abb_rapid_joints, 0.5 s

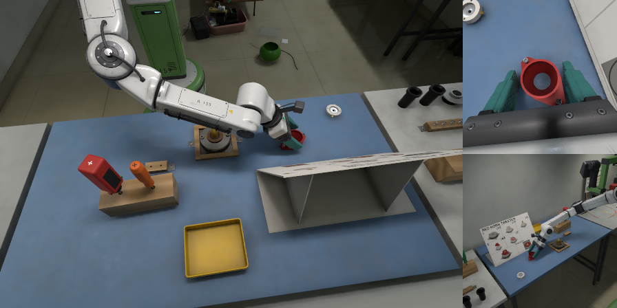R joints 2 59 -101 70 -106 29 -16, 708 484 32, 7 68 -73, 99 -10 0, 68. Torso joints 504. Base. Camera 1116 232 638, -52 6 -85, 12 99 -1
MoveAbsJ [2.2,58.9,-100.6,70.5,-105.9,29.1,-16.2], vmax, fine, tool0;
g_MoveTo 67.5;
Set_torso [503.5];
Set_base [0.0,0.0,0.0];

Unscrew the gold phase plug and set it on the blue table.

MoveAbsJ [4.2,62.7,-100.0,77.3,-109.4,33.4,-7.9], vmax, fine, tool0;
g_MoveTo 40.5;
